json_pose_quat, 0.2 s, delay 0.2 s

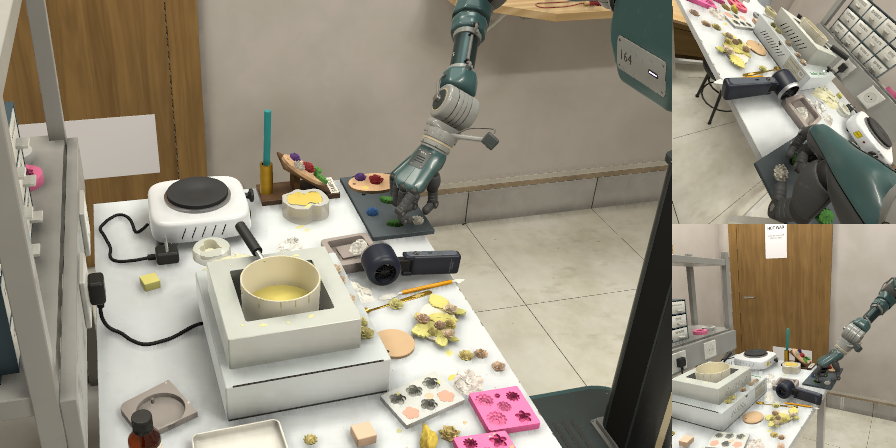R 378 -183 17, 0 0 -100, 87 49 0, 21, tips 16 22 106, 17 72 108, 6 44 74, -10 40 66, -21 39 60. Base. Camera 896 1092 831, -23 -82 -52, -97 26 2
{"arm": {"position": [0.378, -0.183, 0.017], "rotation": [0.001, -0.504, -0.864, -0.002], "gripper": 0.021, "thumb": [0.016, 0.022, 0.106], "index": [0.017, 0.072, 0.108], "middle": [0.006, 0.044, 0.074], "ring": [-0.010, 0.040, 0.066], "little": [-0.021, 0.039, 0.060]}, "base": [0.000, 0.000, 0.000]}

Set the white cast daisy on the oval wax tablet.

{"arm": {"position": [0.378, -0.182, 0.005], "rotation": [0.002, -0.504, -0.864, -0.002], "index": [0.016, 0.072, 0.107]}}
